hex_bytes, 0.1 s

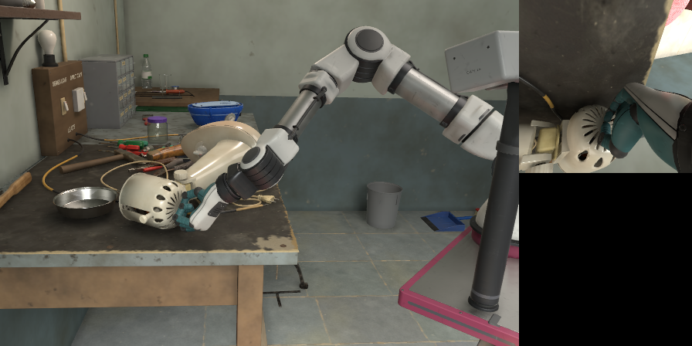R -175 399 980, -84 8 53, -19 88 -43, 0, tips 18 37 105, 19 55 108, 6 44 72, -10 40 64. Camera 457, 1 30 95, 100 -3 0

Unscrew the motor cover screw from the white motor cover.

8038077FC80C7D56B5FFF8008008008008008008018017E88008017E9
